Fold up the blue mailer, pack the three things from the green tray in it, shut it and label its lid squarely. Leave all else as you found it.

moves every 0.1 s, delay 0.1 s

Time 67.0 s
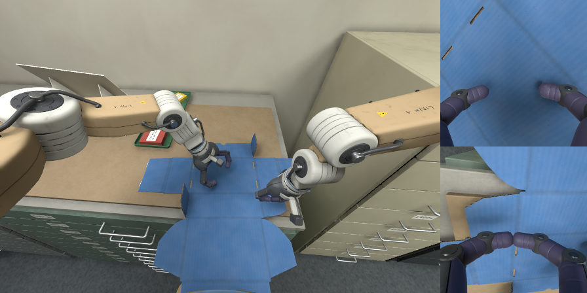C546 R536621313487597521401486501000t500492631i500506632e593530299 L502626340544590499443528423057t500537636i500463637e430544307 E500546

Rt500502498 L506499502492484496500t500502503i500497504
L506499501492484496500
L506498502492485496500t500503503i500498503
L506499502492485495500t500503503i500499502
L506499501492485495500t500504505i500498504
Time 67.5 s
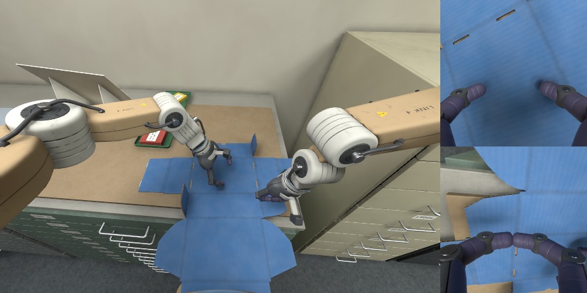C546 R536621313487597521401486501000t500492630i500505631e593530299 L506626341551586499469517407065t500540641i500459642e431549306 E500546

L506499502491484496500
Ri500497498 L506498502491485496500t500503504i500497504
L507499501491485496500
L505500501491486496500
Rt500501499 L503504501494491498500
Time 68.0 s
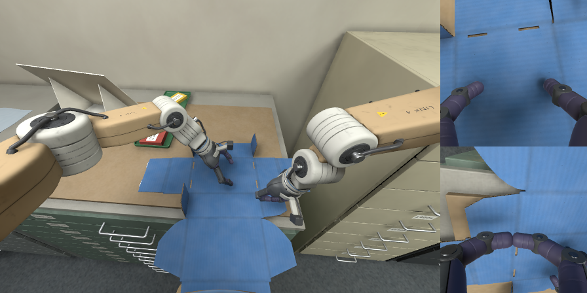C546 R536621313487597521401486501000t500492630i500505631e593530299 L510626343556583499496502400073t500545646i500455647e432553305 E500546

Rt500501498 L501509499498497499500
L500511498
L499510498
L499506498
hold
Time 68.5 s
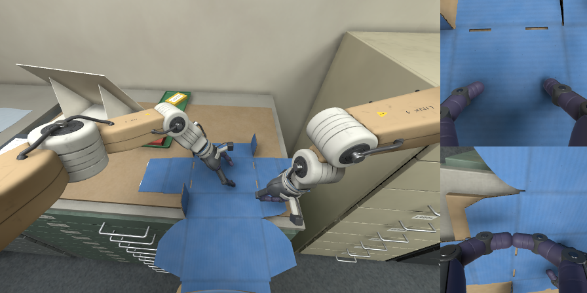C546 R536621313487597521401486501000t500492630i500505630e593530299 L510630344558582500499500400072t500545646i500456646e434556305 E500546

hold
Ri500498498
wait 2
R506502502497500501500t500501499i500499499
R512505505494499502500t500497500i500503500
R515507506493499503500t500492501i500510501 Lt500499500i500499501
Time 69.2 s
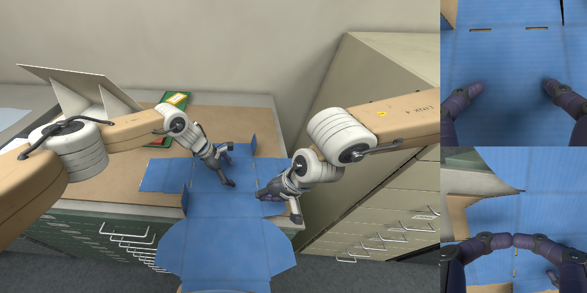C546 R538622314486597518401485501000t500492629i500505630e597531298 L511630344558581500499500400072t500545646i500456646e434556305 E500546

R515507507493499503500t500493501
R514506507493499502500t500489501i500513501
R514506506493499502500t500496500i500506500
R514506506493499502500t500491501i500510500 Lt500499501i500499502
R513506506494500502500
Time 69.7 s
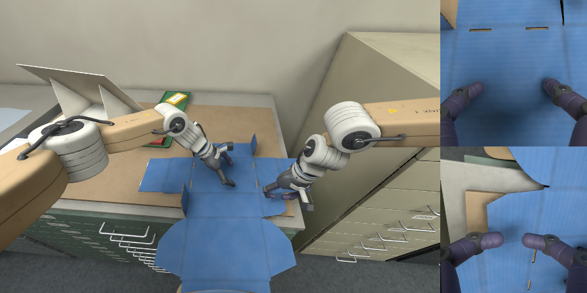C546 R545626317481598505402481502022t500480630i500518631e604535294 L510630344558582500499500400072t500545646i500456646e434556305 E500546

R508504504496500502500t500495500
Rt500499499i500502500 Li500498501
Lt500498500
R500498499
R500500499501500499500
